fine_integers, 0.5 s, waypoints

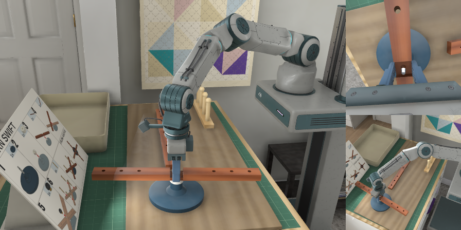R 604 414 888, -1 0 -100, -14 -99 0, 36. Base. Camera 734 1203 1418, -14 -91 -40, -99 14 1
60371,41428,88758,-31329,2221,189,3584,0,0,0

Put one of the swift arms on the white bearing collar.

60364,41472,88746,-31344,2227,210,5982,3,0,-4
